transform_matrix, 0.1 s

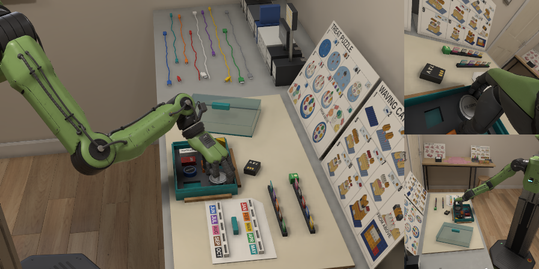R 409 -513 858, 2 -7 -100, 1 -100 7, 59, tips 15 9 124, 24 83 126, 7 82 125, -10 40 65. Base. Camera -433 -1346 1789, 57 60 -55, 70 -71 -5
matrix: 1.000 0.006 0.018 0.409 0.007 -0.998 -0.066 -0.513 0.017 0.066 -0.998 0.858; gripper: 0.059; thumb: 0.015 0.009 0.124; index: 0.024 0.083 0.126; middle: 0.007 0.082 0.125; ring: -0.010 0.040 0.065
base: 0.000 0.000 0.000

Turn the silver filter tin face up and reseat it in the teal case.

matrix: 1.000 0.005 0.016 0.408 0.006 -0.998 -0.069 -0.514 0.015 0.069 -0.998 0.859; gripper: 0.062; thumb: 0.016 0.007 0.124; index: 0.024 0.084 0.126; middle: 0.006 0.085 0.125; ring: -0.010 0.040 0.066
base: 0.000 0.000 -0.001
